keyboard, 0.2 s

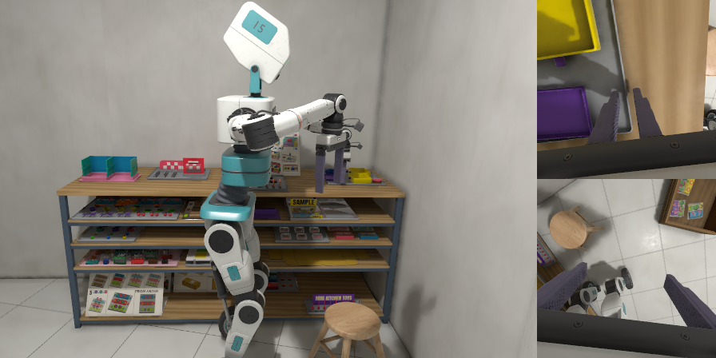R 204 325 1181, 0 100 0, -54 0 -84, 128. L 421 534 2027, 0 100 0, 6 0 -100, 23. Base. Camera 565, 1 26 97, 100 -2 0

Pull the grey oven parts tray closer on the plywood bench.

L> a1 f9
